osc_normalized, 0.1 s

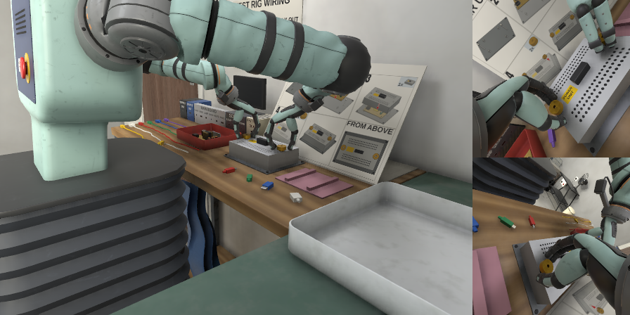R 478 -75 881, 0 -1 -100, -52 85 0, 31, tips 13 17 104, 20 61 106, 6 61 105. L 478 78 879, -2 0 -100, -97 23 2, 32, tips 13 -17 105, 20 -61 105, 5 -61 105. Base. Camera -141 -713 1144, 56 76 -32, 80 -60 -1

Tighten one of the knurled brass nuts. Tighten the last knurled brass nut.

[0.002, 0.000, -0.001, 0.004, 0.004, 0.330, 0.23, 0.000, 0.000, 0.000, 0.000, 0.000, 0.000, 0.000, 0.000, 0.000, 0.000, 0.000, 0.000, 0.002, -0.004, 0.331, 0.21, 0.000, 0.000, 0.000, 0.000, 0.000, 0.000, 0.000, 0.000, 0.000, 0.000, 0.000, 0.000]
